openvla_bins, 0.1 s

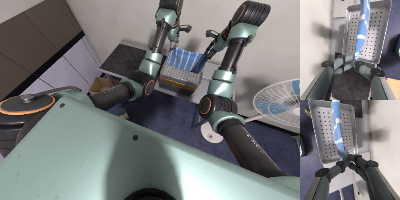R 326 -260 561, 1 5 100, 40 -92 4, 0, tips 0 -8 144, 12 1 146, -12 2 146. L 144 -325 593, 28 14 95, -28 96 -6, 0, tips 0 8 144, 12 0 145, -12 -2 145. Base. Camera 1519, 0 -45 -89

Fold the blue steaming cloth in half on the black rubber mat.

126 135 125 131 125 130 0 128 128 128 128 128 128 128 128 128 126 135 125 127 132 126 0 128 128 128 128 128 128 128 128 128 128 128 128
